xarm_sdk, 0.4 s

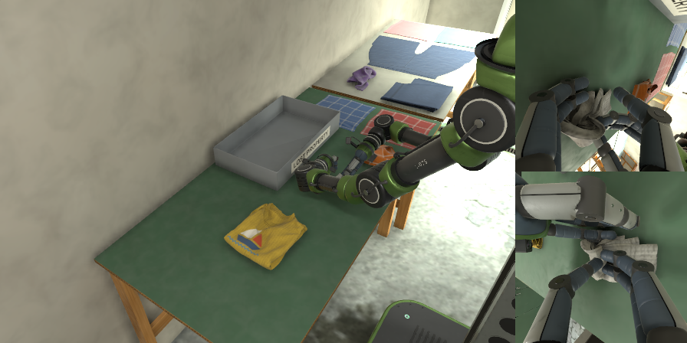R 507 -150 48, 32 52 -79, 18 -85 -49, 0, tips 0 -6 145, 12 8 147, -12 7 147. L 564 -157 33, 2 -67 -74, 0 -74 67, 35, tips 0 27 146, 12 -26 146, -12 -25 147. Base. Camera 53 947 1004, 49 -61 -62, -80 -59 -4
right.set_servo_cartesian([507.4, -150.3, 48.5, -147.9, -21.5, -1.2])
right.set_gripper_position(0)
right.move_thumb(0.0, -5.8, 145.5)
right.move_index(11.5, 7.7, 147.3)
right.move_middle(-11.5, 7.3, 146.5)
left.set_servo_cartesian([563.9, -156.8, 32.5, 138.1, -1.2, 0.7])
left.set_gripper_position(235)
left.move_thumb(0.0, 26.6, 145.6)
left.move_index(11.5, -25.5, 146.4)
left.move_middle(-11.5, -25.2, 146.7)
base.move(0.0, 0.0, 0.0)

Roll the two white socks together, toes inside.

right.set_servo_cartesian([509.0, -166.9, 44.7, -145.1, -21.3, -2.0])
right.move_thumb(0.0, 5.8, 140.0)
right.move_index(11.5, -2.6, 143.0)
right.move_middle(-11.5, -1.2, 142.9)
left.set_servo_cartesian([563.4, -156.6, 30.7, 138.1, -1.3, 0.7])
left.set_gripper_position(258)
left.move_thumb(0.0, 26.2, 145.5)
left.move_index(11.5, -24.8, 146.6)
left.move_middle(-11.5, -31.8, 147.4)
base.move(0.1, 0.0, 0.0)
